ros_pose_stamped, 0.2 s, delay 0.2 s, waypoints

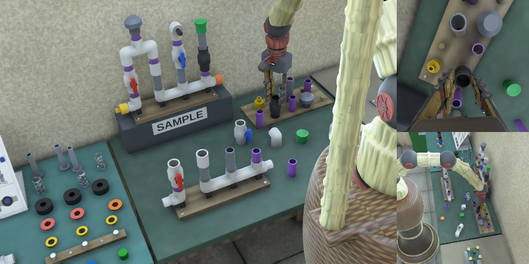R 686 -62 94, 0 0 -100, -85 -52 0, 33. Base. Camera -493 565 1087, 73 -21 -65, -34 -94 -9
pose: {position: {x: 0.6856, y: -0.0620, z: 0.0936}, orientation: {x: -0.873, y: 0.488, z: 0.003, w: 0.001}}
gripper: {position: 0.0330}
base: {forward: 0.0000, left: 0.0000, turn_left: 0.000}

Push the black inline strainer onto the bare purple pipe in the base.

pose: {position: {x: 0.6857, y: -0.0621, z: 0.0987}, orientation: {x: -0.873, y: 0.488, z: 0.002, w: 0.002}}
gripper: {position: 0.0003}
base: {forward: 0.0008, left: -0.0011, turn_left: 0.000}
